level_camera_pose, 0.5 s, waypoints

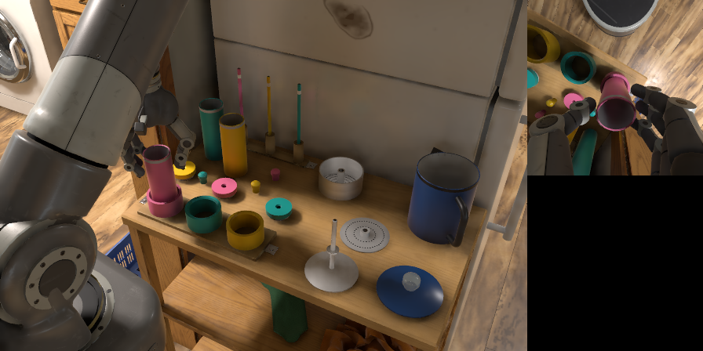R -244 682 917, -2 100 0, -100 -2 6, 68, tips 0 -45 176, 30 34 178, 0 46 178, -30 32 178. Base. Camera 823, -2 62 78, 100 3 0
R439670479498600500400498506068t500500500i500500500m500500500r500500500 B500500500

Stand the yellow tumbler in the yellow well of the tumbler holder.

R439667479500600500400500506076t500495500i500514500m500503500r500517500 B500500499
